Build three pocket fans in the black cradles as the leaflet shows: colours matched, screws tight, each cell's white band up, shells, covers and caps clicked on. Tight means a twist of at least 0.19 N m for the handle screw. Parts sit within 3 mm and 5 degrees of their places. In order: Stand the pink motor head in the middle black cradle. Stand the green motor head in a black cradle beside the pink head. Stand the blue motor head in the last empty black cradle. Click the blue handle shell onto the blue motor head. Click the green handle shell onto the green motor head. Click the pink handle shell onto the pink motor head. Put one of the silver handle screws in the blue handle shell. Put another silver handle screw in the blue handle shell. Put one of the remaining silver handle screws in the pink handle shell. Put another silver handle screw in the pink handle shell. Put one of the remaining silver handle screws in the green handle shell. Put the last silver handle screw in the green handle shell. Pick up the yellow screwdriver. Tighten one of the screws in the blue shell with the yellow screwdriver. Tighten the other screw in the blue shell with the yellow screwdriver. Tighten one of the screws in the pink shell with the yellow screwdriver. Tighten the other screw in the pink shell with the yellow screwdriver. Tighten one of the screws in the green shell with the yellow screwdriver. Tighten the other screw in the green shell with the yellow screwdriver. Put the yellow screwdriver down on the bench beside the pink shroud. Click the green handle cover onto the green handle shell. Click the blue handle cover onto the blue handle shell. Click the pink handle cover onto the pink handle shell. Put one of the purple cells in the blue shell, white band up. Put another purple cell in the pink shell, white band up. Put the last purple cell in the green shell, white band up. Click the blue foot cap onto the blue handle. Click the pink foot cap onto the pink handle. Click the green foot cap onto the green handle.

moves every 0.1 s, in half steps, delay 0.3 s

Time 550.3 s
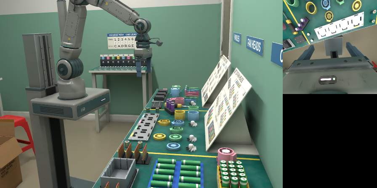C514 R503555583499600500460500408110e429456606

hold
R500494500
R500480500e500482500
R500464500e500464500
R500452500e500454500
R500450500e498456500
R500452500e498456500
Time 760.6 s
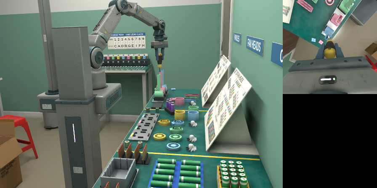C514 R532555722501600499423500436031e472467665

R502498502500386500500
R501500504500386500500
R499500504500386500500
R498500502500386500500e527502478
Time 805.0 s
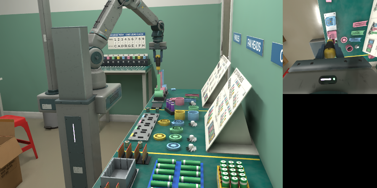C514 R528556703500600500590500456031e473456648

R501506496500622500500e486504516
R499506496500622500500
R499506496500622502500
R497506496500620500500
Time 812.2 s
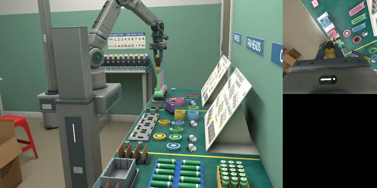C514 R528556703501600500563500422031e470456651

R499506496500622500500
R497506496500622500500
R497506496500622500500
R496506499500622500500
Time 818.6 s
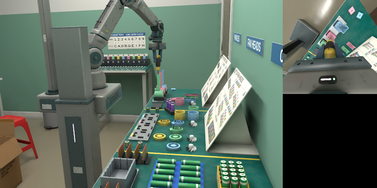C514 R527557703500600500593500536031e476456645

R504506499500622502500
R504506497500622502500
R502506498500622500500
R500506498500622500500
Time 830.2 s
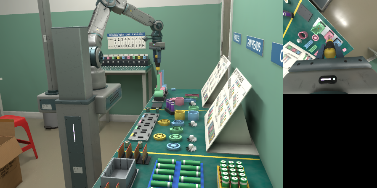C514 R525556698499600499447500585031e450463669

R506496497500384500500
R506500497500380500500
R504500499502380502500
R504500499502380502500
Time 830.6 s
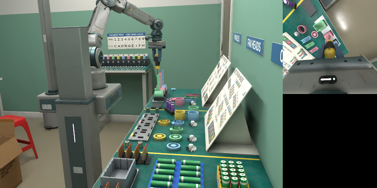C514 R526554697499600498412500547031e453460665

R504498501500380500500
R504498501500380500500
R503498504500380500500
R505500503500380500500
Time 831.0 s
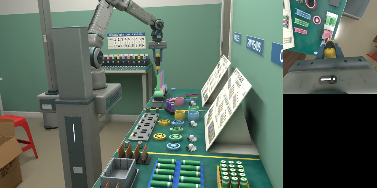C514 R527554697500600498407499463031e458457659

R503500504500380500500
R501500504500378502500
R499500504500378502500
R499500504500380500500
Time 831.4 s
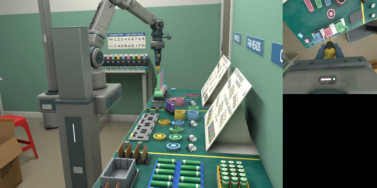C514 R527554698501600499468499405031e462455654

R499500504500380500500
R496500503500380500500
R496500503500380500500
R496500503500380500500
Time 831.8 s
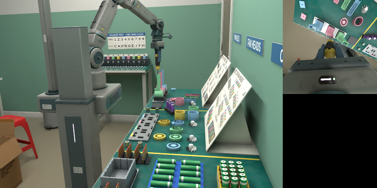C514 R527554699501600499553499415031e467455650

R496498501500378502500
R496500501500378502500
R496500499500380500500
R494500499500380500500
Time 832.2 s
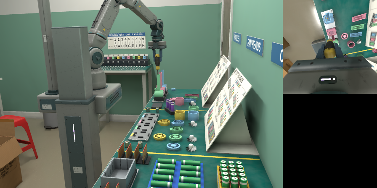C514 R526554700500600500599500486031e471454646

R495498497500380500500
R497500496500380500500
R497500496502380500500
R497500496500378500500
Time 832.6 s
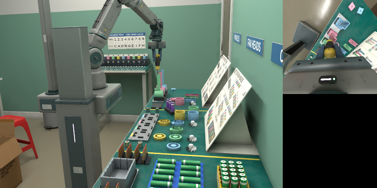C514 R525554699499600500575501567031e474454641

R499500494500378500500
R501500496500380502500
R503500495500380502500
R503500495500388500500
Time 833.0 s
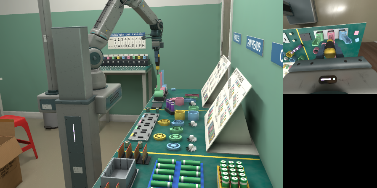C514 R525555699499600499496501600031e479455637

R502506498502428500500
R498510500
R498508500500512500500
R498506502500532500500
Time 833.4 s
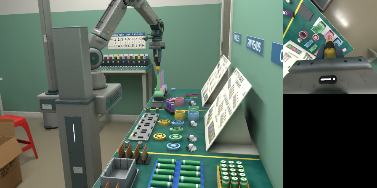C514 R526555698499600499430500572031e483456633

R498506502500526500500
R500506500
hold
hold
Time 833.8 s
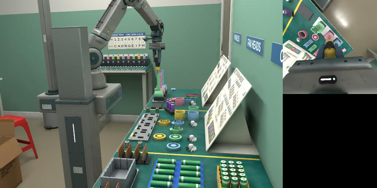C514 R525556698499600499440500580031e482456634

R498506502500548500500
R499506504500596500500
R499506504500618500500
R499506506500620500500
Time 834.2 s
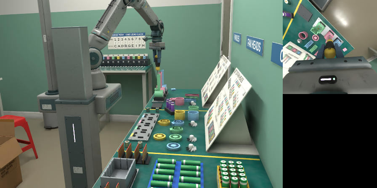C514 R525556698499600499450500586031e482456635

R501506506500622500500
R501506506500622500500
R503506504500622500500
R503506504500622500500
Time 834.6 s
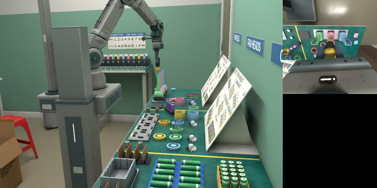C514 R525556699499600500531501595031e477455639

R505506503500622500500
R505506503500622500500
R504506501500620500500
R504506499500620500500
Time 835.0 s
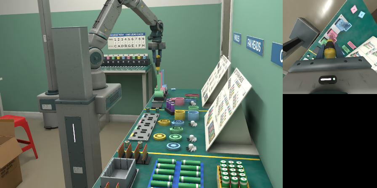C514 R526556699500600500592500539031e473454644

R504506499500622500500
R504506499500622500500
R504506497500622500500
R504506497500622500500
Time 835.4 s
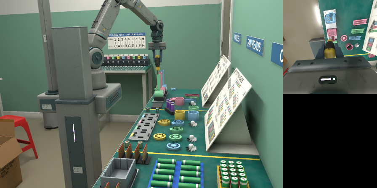C514 R527556699500600500590500457031e469455648

R501506496500622500500
R501506496500620500500
R499506496500620500500
R499506496500622500500
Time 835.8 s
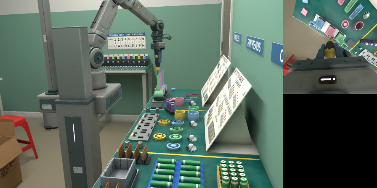C514 R527556699500600499526499403031e465455652

R497506496500622498500
R495506497500622498500
R496506499500622500500
R498506498500620500500
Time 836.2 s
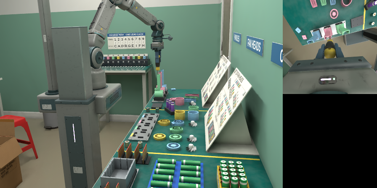C514 R527556698500600499445499417031e461457657

R496506501500620500500
R496506501500622500500
R494506501500622500500
R494508503500620500500
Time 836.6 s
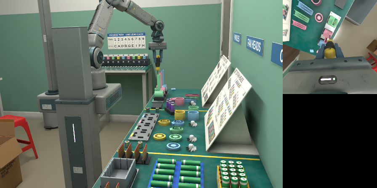C514 R527556697499600498401499487031e456459662

R495508505498620500500
R497506505498614500500
R498498502498576500500
R498490500500524500500
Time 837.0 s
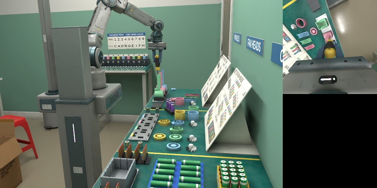C514 R526556697499600499425500566031e452462668

R500490500500458500500
R502490498500408500500
R506496497500384500500
R506498497502382500500
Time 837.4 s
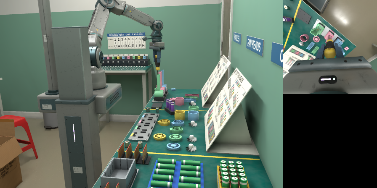C514 R525555698499600499439500579031e450463669

R504500499502380500500
R504500499500380500500
R506500501500380500500
R504500501500380502500
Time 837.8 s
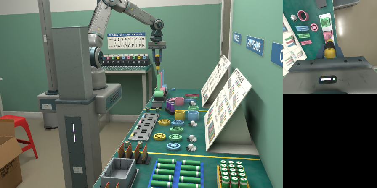C514 R526554697500600498400500507031e455459663

R505498503500380502500
R503498504500380500500
R503500504500378500500
R501500504500378500500
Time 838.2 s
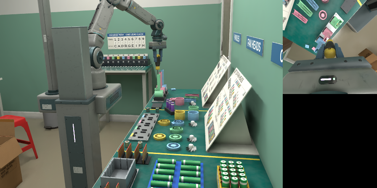C514 R527555698500600498431499428031e460457658

R501500504500380500500
R499500504500380500500
R497500505500380502500
R496500503500380502500
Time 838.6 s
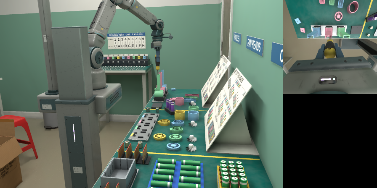C514 R528555699501600499511499401031e464455653

R496500503500380500500
R496500503502380500500
R496498501500378500500
R496498499500378500500
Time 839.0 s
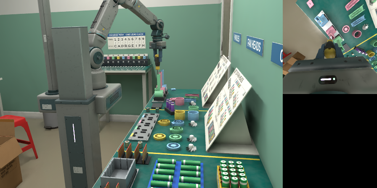C514 R527555699500600500583499444031e468454648

R494500499500380500500
R496500499500380500500
R498500498500380500500
R497500496500380500500
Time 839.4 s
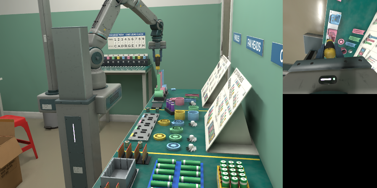C514 R526555700500600500596500528031e472454644

R497500496500380500500
R497500496500378500500
R499500496500378500500
R501500494500380500500
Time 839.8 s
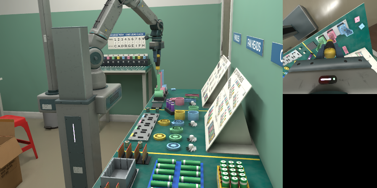C514 R525555699499600500540501592031e476454640

R501500494500380500500
R501500496500388502500
R502506498500428502500
R502510500
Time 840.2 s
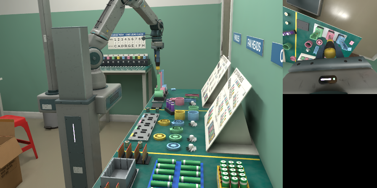C514 R525555698499600499456501590031e480455635

R498508502500512500500
R498506500500532500500
R498506500500526500500
hold
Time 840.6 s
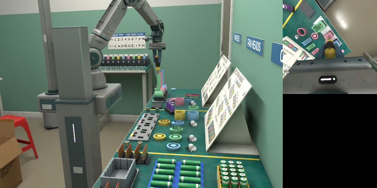C514 R526556698499600499432500574031e483456634

hold
R500506500500502500500
hold
R500506500500510500500
R500506502500548500500
R499506504500592500500
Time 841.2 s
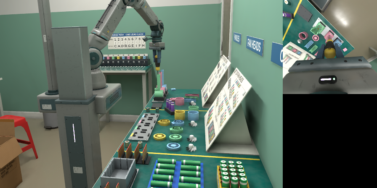C514 R525556698499600499441500581031e482456635

R499506504500616500500
R499506504500622500500
R501506504500622500500
R501506506500622500500
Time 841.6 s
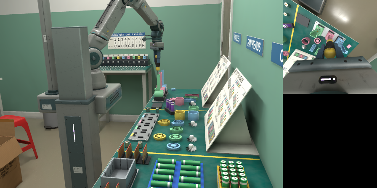C514 R525556698499600499479501598031e479455638

R503506506500622500500
R503506504500622500500
R505506503500622500500
R505506503500622500500
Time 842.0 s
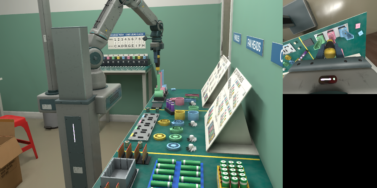C514 R525556699499600500560500580031e475454642

R504506501500622500500
R504506499500622500500
R504506499500622500500
R504506499500622500500
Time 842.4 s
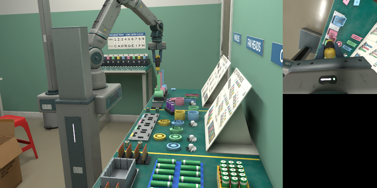C514 R526556700500600500600500507031e471455646

R504506497500622500500
R502506498500622500500
R502506498500622500500
R501506496500622500500
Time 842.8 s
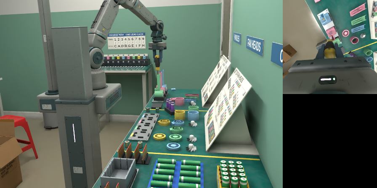C514 R527556699501600499571499429031e467455651

R499508496500622500500
R499508496500622500500
R497506496500622498500
R498506498500622498500
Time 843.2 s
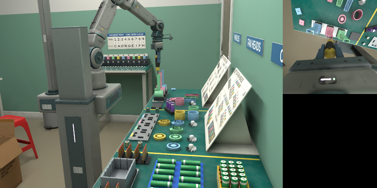C514 R527556698500600499493499400031e463456655

R496508499500622498500
R496508499500622500500
R496508501500622500500
R496508501500622500500
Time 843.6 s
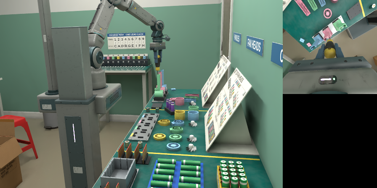C514 R527556697500600498420499440031e458458660

R494508503500622498500
R494508503500622498500
R497508505498622500500
R499506504500616500500
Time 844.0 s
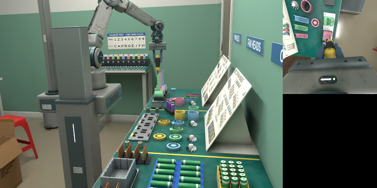C514 R526556697499600498402499521031e453461666

R498498502500576500500
R498490502500524498500
R502488500500460500500
R502492498500410500500
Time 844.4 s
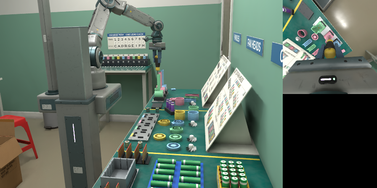C514 R525556698498600499447500585031e449464672

R505496495500384500500
R504500497500380500500
R504498499500380502500
R504498501502380502500
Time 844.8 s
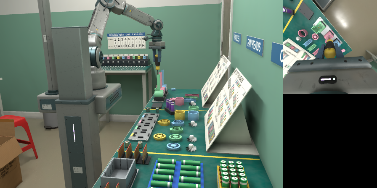C514 R526555697499600498420500560031e452461667

R506498501502378500500
R504500501502378500500
R503500504500380500500
R503500504500380500500
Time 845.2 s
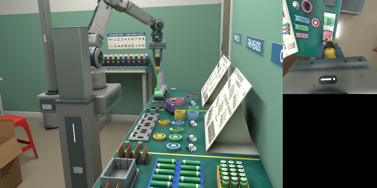C514 R527555697499600498403499477031e457458661

R503500504500380500500
R501500504500380500500
R501498504500380500500
R499500504500380500500
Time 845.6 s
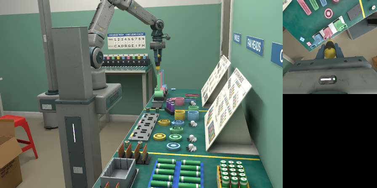C514 R527555698501600499456499410031e462456656

R499500504500380500500
R497500505500380502500
R496500503500378502500
R496500501500378500500
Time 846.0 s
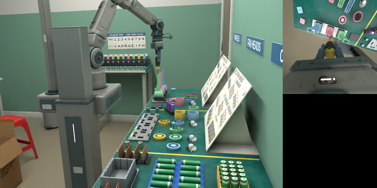C514 R527555699501600500540499408031e466455651

R496500501500380500500
R494498501500380500500
R496500499500380500500
R496500499500380500500
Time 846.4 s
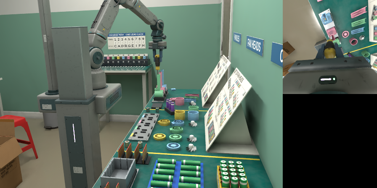C514 R527555699500600500596500472031e470454647

R496500499500380500500
R495500497500378500500
R497500494500378500500
R499500494500380500500
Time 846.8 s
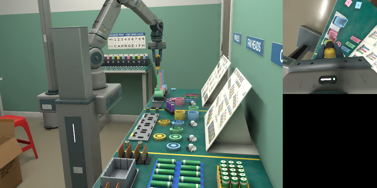C514 R526555699499600500583501555031e474454643

R499500496500380502500
R501500496500380502500
R501498496502380500500
R501500496502388500500
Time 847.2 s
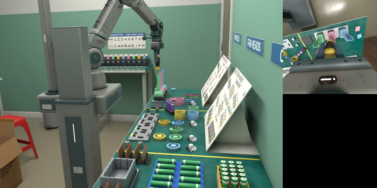C514 R525555698499600499511501599031e478455638

R500506498500428500500
R500512500
R500510502500512500500
R500506500500530500500
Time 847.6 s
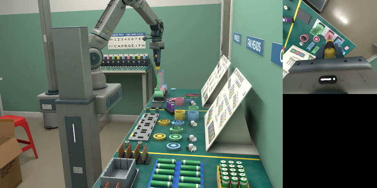C514 R525555698499600499435500576031e482456634

R500506500500526500500
hold
R500506500
hold
